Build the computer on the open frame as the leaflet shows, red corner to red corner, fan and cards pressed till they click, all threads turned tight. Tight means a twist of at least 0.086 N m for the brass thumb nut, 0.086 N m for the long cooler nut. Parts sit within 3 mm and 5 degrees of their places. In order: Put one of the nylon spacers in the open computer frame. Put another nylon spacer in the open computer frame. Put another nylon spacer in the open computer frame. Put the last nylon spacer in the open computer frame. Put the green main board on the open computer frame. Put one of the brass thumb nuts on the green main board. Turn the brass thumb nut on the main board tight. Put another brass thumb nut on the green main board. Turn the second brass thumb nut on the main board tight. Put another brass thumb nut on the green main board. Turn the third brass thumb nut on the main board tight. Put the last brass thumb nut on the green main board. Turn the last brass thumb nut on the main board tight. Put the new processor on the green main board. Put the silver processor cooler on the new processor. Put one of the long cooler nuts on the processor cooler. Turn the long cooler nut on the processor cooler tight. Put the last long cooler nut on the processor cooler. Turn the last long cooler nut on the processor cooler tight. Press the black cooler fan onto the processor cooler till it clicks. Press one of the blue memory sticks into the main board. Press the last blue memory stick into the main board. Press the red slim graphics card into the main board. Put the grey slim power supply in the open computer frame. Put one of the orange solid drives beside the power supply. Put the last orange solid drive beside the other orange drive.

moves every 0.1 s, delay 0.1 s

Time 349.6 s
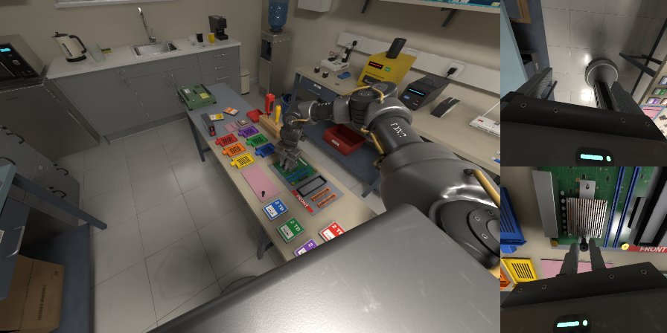C550 R546664383501600500580499440021e585562349 L365571288500600500593500537110e370493226

R500499500500444500500
R500500500500444500500
R500500500500444501500e500498501
R500500500500444501500e503501499
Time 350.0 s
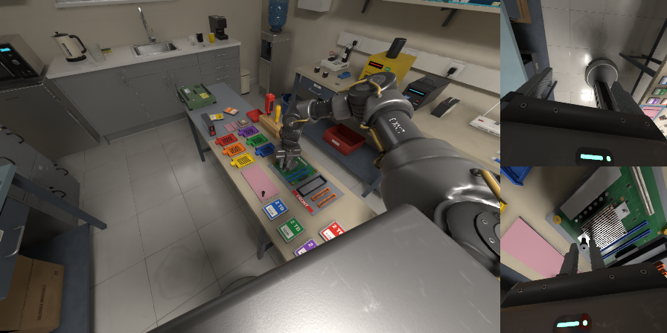C550 R546663383501600500598499519021e583557350 L365571288500600500593500537110e370492226

R501500500500445500500
R501499500500445500500e499498501
R500499500500444500500e502502499
R500500500500444500500
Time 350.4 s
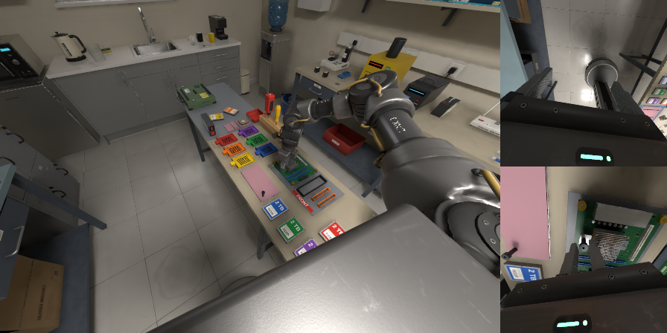C550 R546663383500600500552500585021e583557350 L365571288500600500593500537110e370492226

R500500500500445500500e500501500
R500500500500445500500
R501501500500444500500
R500500500500451500489
